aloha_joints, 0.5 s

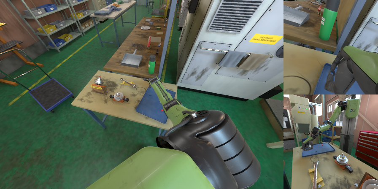R joints 25 25 55 -49 61, 603 -452 900, 23 13 -97, 50 -87 0, 5, tips 18 32 106, 18 61 108, 7 43 67, -10 41 59. Torso joints 868. Base. Head -32 54. Camera 112 -40 1614, 50 -31 -80, -53 -85 0
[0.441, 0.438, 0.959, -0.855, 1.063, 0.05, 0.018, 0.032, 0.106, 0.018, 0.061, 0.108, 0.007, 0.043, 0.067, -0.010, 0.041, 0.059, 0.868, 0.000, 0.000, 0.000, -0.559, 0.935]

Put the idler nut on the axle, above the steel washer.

[0.393, 0.306, 1.236, -1.008, 0.873, 0.00, 0.018, 0.039, 0.103, 0.019, 0.053, 0.104, 0.007, 0.044, 0.063, -0.010, 0.042, 0.056, 0.868, 0.000, 0.000, 0.000, -0.558, 0.935]
